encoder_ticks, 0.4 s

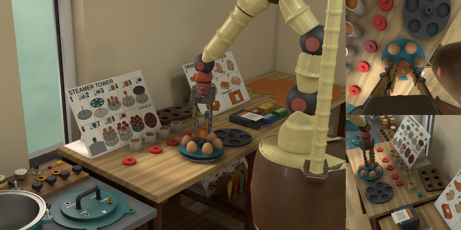R joints 15 -6 37 113 0 36 75, 422 -107 113, 0 0 -100, -100 0 0, 38. Torso joints 226. Base. Camera 75 1824 928, 22 -91 -36, -97 -24 0
2223,1974,2471,3333,2049,2459,2896,38,226,0,0,2048

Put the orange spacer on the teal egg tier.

2224,1999,2495,3328,2051,2416,2894,32,226,0,0,2048
